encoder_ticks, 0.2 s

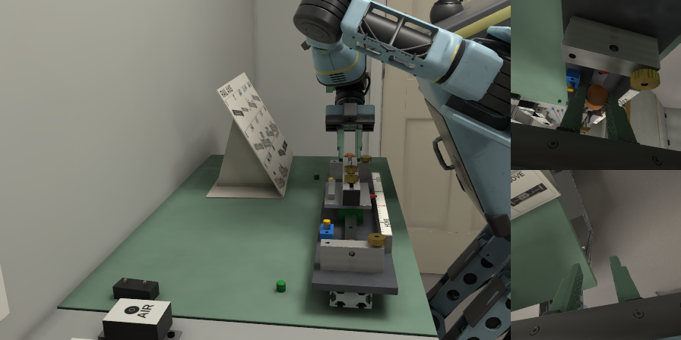R joints 121 79 -72 123 -76 109 55, 370 -380 1067, 0 0 -100, -13 -99 0, 36. L joints 142 1 -114 118 -63 97 15, 313 102 975, -1 64 -77, -100 -1 0, 26. Torso joints 419. Base. Camera 326 1205 1268, 17 -94 -28, -98 -17 -3
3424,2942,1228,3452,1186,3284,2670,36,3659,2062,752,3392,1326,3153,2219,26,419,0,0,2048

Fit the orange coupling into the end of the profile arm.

3424,2942,1228,3452,1186,3285,2670,36,3661,2071,749,3401,1322,3152,2218,0,419,0,0,2048
